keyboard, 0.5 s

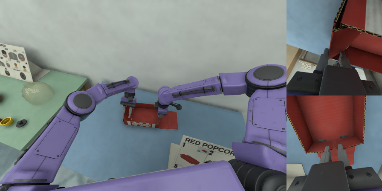R 111 621 336, 0 100 2, 11 -2 99, 22. L -112 622 329, -18 75 -63, 98 14 -11, 30. Base. Head -8 52. Camera 688, 0 78 62, 100 0 0

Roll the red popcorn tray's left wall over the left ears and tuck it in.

R> r7 w3 z2 L> d4 r20 w4 l1 x2
